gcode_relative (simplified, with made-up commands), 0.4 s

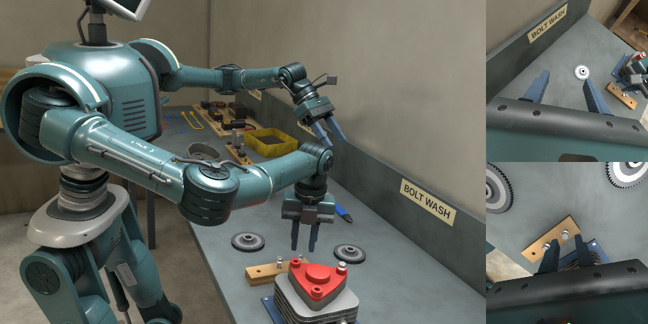R 503 -31 77, -2 1 -100, 100 9 -2, 28. L 556 216 249, 61 -36 -71, -51 -86 -1, 60. Base. Camera 494 -891 606, -15 92 -37, 98 17 5

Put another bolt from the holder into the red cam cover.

T1 G91 G1 X-1.9 Y1.6 Z-6.7 A-0.4 B-0.3 C-0.3 S27.6
